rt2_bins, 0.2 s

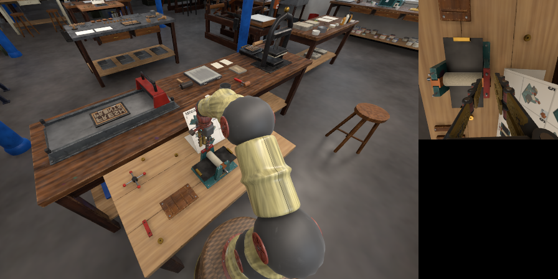R 590 -117 175, 4 0 -100, 97 23 4, 28. Base. Head -29 48. Camera 48 151 906, 58 -32 -75, -48 -88 0

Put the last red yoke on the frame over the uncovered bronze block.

0 125 155 132 124 111 148 200 128 128 128 128 128
